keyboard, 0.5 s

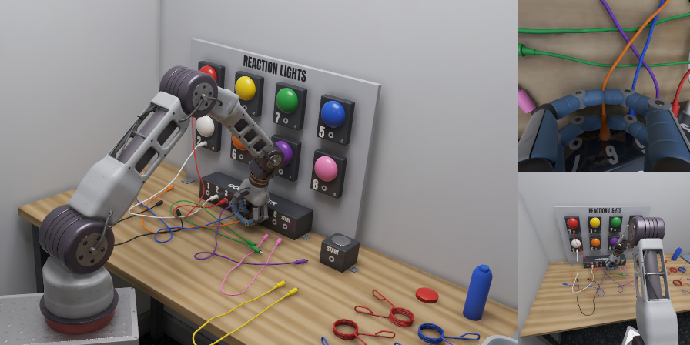R 22 871 1675, -20 96 18, -74 -27 61, 0, tips 19 -5 129, 18 5 130, -18 11 128, -18 -11 128. Base. Camera 893, 3 39 92, 100 -8 0

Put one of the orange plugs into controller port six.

> d2 r1 w3 z7 thumb 0 -31 16 index 0 40 27 middle 0 35 23 ring 0 -35 24
